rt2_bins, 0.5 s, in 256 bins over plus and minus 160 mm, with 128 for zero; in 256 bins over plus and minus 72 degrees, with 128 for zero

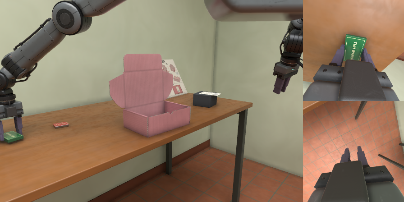R 352 -261 161, 34 -1 -94, 47 -86 18, 26. L 175 840 22, 0 0 -100, -81 59 0, 53. Base. Camera -613 298 326, 98 1 -22, 1 -100 0

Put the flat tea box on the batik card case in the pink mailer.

0 128 128 128 128 128 128 186 123 98 192 128 128 147 138 128 128 128
